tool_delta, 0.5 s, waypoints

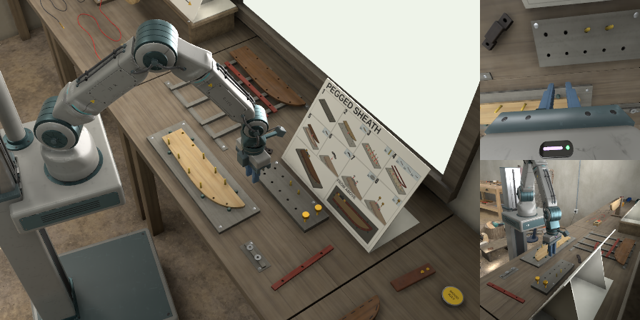R 26 1323 1105, -1 100 0, 55 0 -84, 22. Base. Camera 2190, -1 75 66, 100 1 0

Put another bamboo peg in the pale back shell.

R597559507499501500500 B500500500
